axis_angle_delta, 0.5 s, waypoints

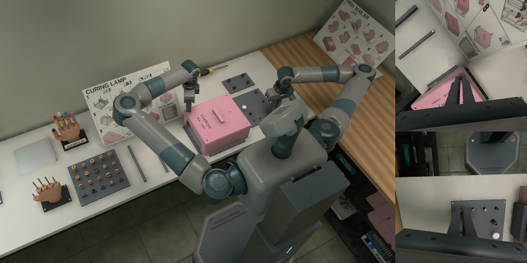R 433 -338 32, 0 0 -100, 18 98 0, 7. L 572 84 128, 0 0 -100, 89 -45 0, 8. Base. Camera -354 589 1464, 49 -30 -82, -47 -88 4

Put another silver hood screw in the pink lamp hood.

right position: -2.3 10.9 8.5; rotation: -0.01 0.00 1.00 32.0; gripper: 0.0
left position: 0.0 0.0 0.0; gripper: 0.0
base: 0.0 0.0 0.0
